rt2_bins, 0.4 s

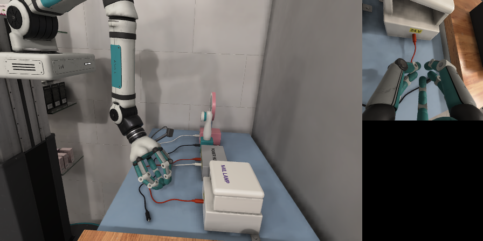R 535 -208 86, 56 -38 -73, -73 -65 -21, 24, tips 0 -20 146, 19 -6 146, 12 16 146, -12 17 146, -19 -6 146. Base. Camera 610 -741 467, -4 95 -32, 100 6 4

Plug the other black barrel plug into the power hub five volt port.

0 109 129 122 133 133 73 216 128 128 128 128 128 128 128 128 128 128 128 128 128 128 128 128 128 128
